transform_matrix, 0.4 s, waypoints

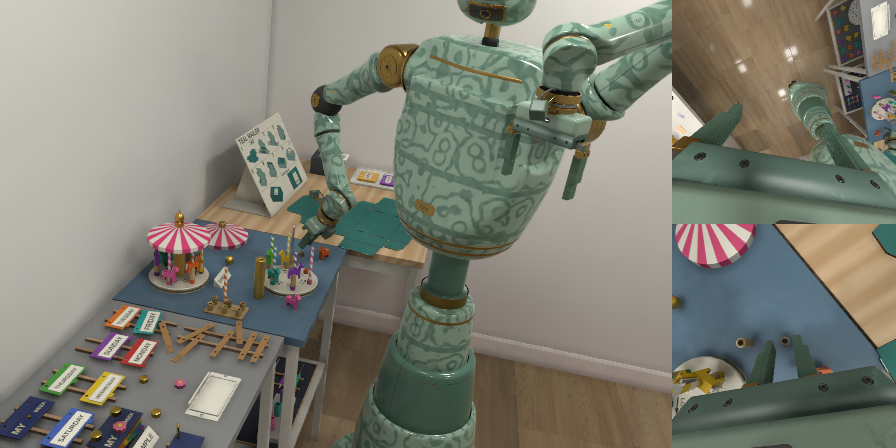R 90 -470 50, 12 -50 -86, -97 -23 0, 25. L 300 350 593, 0 0 -100, 0 -100 0, 110. Base. Camera 1250 880 948, -62 -66 -42, -76 65 11
right matrix: 0.200 -0.973 0.118 0.090 -0.832 -0.232 -0.503 -0.470 0.517 0.003 -0.856 0.050; gripper: 0.025
left matrix: 1.000 0.001 0.000 0.300 0.001 -1.000 0.001 0.350 0.000 -0.001 -1.000 0.593; gripper: 0.110
base: 0.000 0.000 0.000

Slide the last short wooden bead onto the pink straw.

right matrix: 0.201 -0.972 0.118 0.092 -0.833 -0.233 -0.502 -0.477 0.515 0.003 -0.857 0.017
